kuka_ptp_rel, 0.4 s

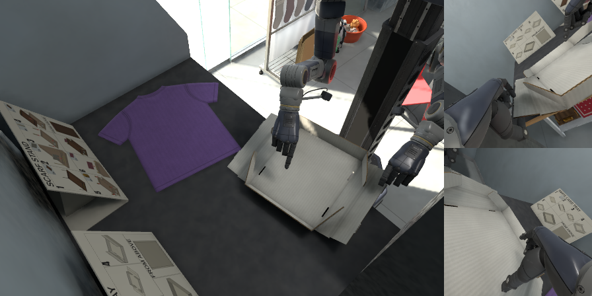R joints -50 14 32 108 9 -78 -22, 451 3 856, 10 8 -99, 76 64 13, 71, tips 15 -12 123, 15 104 124, 6 44 75, -10 40 66, -21 39 59. L joints 16 -44 12 137 33 -41 -31, 319 264 861, 34 3 -94, -94 -8 -34, 29, tips 16 -16 107, 16 -78 107, 6 -44 74, -10 -40 66, -21 -39 60. Torso joints 559. Base. Camera 970 356 1738, -34 -47 -82, -77 64 -4

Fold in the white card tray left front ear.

L: GRIP(33.3)
L: SET_thumb({thumb_x 1.2, thumb_y 3.6, thumb_z 6.0})
L: SET_index({index_x 0.0, index_y -5.5, index_z 8.5})
L: SET_middle({middle_x 0.0, middle_y -1.5, middle_z 9.9})
L: SET_ring({ring_x -0.4, ring_y 0.6, ring_z 5.0})
L: SET_little({little_x 0.3, little_y 0.4, little_z 1.0})
